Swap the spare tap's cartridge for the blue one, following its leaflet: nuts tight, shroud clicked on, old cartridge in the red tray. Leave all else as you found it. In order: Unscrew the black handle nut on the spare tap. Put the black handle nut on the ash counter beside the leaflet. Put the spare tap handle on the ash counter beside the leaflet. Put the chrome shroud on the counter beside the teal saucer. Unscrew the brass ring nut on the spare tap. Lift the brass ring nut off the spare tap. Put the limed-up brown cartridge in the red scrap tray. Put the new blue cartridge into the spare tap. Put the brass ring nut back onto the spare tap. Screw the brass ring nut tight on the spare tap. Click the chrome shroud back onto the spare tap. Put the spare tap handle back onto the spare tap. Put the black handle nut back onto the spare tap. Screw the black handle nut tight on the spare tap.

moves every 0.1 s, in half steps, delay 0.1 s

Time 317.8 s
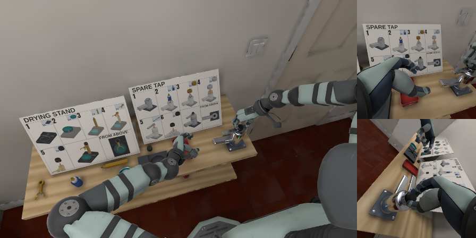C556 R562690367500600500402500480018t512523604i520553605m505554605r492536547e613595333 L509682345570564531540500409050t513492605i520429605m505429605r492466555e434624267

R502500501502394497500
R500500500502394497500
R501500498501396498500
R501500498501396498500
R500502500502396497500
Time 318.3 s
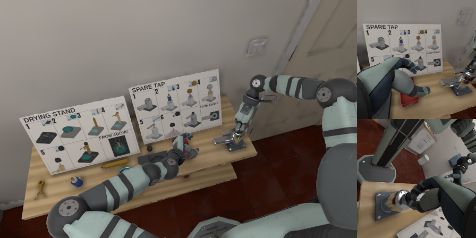C556 R562689368499600500465500406018t511524604i520554605m505555605r492536547e597607339 L509682345570564531540500409050t513492605i520429605m505429605r492466555e434624267

R500502500502394497500
R500500497501394498500
R500500497501394498500
R500502497502404497500e412510470
R501500496501424498500
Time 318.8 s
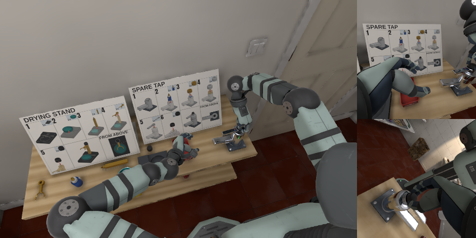C556 R562690368499600500559500419018t510524604i520553605m505555605r492536547e575612335 L509682345570564531540500409050t513492605i520429605m505429605r492466555e434624267

R501496496500452500500
R502490497500480500500
R502484497
R502482497500500500500
R504488495
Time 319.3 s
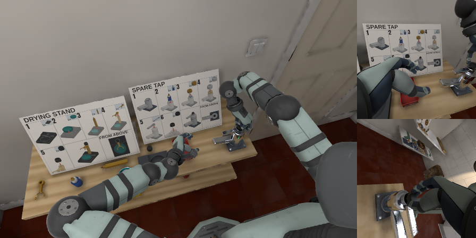C556 R562687368500600500580500440018t511524604i520553605m505555605r492536547e569611331 L509682345570564531540500409050t513492605i520429605m505429605r492466555e434624267

R504496495
hold
hold
Rt502513496i500494498
hold
